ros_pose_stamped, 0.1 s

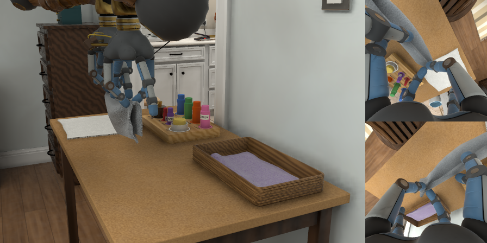R 464 8 176, 0 0 -100, 99 14 0, 6, tips 0 -16 176, 116 0 177, 2 10 173, -116 0 177. L 468 212 176, -1 0 -100, -99 -14 1, 2, tips 0 13 175, 116 0 177, 1 -8 173, -127 0 173. Base. Camera 162 -975 408, 40 88 -27, 91 -41 0
right_pose: {position: {x: 0.4644, y: 0.0081, z: 0.1761}, orientation: {x: 0.656, y: 0.755, z: 0.000, w: 0.003}}
right_gripper: {position: 0.0062}
right_thumb: {thumb_x: 0.0000, thumb_y: -0.0156, thumb_z: 0.1760}
right_index: {index_x: 0.1162, index_y: 0.0004, index_z: 0.1766}
right_middle: {middle_x: 0.0019, middle_y: 0.0102, middle_z: 0.1732}
right_ring: {ring_x: -0.1158, ring_y: 0.0001, ring_z: 0.1769}
left_pose: {position: {x: 0.4676, y: 0.2117, z: 0.1763}, orientation: {x: 0.755, y: -0.655, z: -0.002, w: 0.002}}
left_gripper: {position: 0.0016}
left_thumb: {thumb_x: 0.0000, thumb_y: 0.0128, thumb_z: 0.1747}
left_index: {index_x: 0.1158, index_y: -0.0002, index_z: 0.1766}
left_middle: {middle_x: 0.0010, middle_y: -0.0084, middle_z: 0.1727}
left_ring: {ring_x: -0.1268, ring_y: -0.0001, ring_z: 0.1725}
base: {forward: 0.0000, left: 0.0000, turn_left: 0.000}

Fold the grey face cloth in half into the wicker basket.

right_pose: {position: {x: 0.4643, y: 0.0080, z: 0.1775}, orientation: {x: 0.656, y: 0.755, z: 0.000, w: 0.002}}
right_gripper: {position: 0.0000}
right_thumb: {thumb_x: 0.0000, thumb_y: -0.0075, thumb_z: 0.1714}
right_index: {index_x: 0.1167, index_y: 0.0003, index_z: 0.1764}
right_middle: {middle_x: -0.0002, middle_y: 0.0018, middle_z: 0.1680}
right_ring: {ring_x: -0.1155, ring_y: 0.0001, ring_z: 0.1770}
left_pose: {position: {x: 0.4678, y: 0.2117, z: 0.1773}, orientation: {x: 0.755, y: -0.655, z: -0.003, w: 0.002}}
left_gripper: {position: 0.0000}
left_thumb: {thumb_x: 0.0000, thumb_y: 0.0063, thumb_z: 0.1708}
left_index: {index_x: 0.1154, index_y: -0.0003, index_z: 0.1768}
left_middle: {middle_x: 0.0000, middle_y: -0.0004, middle_z: 0.1677}
left_ring: {ring_x: -0.1295, ring_y: -0.0001, ring_z: 0.1707}
base: {forward: 0.0000, left: -0.0001, turn_left: 0.000}
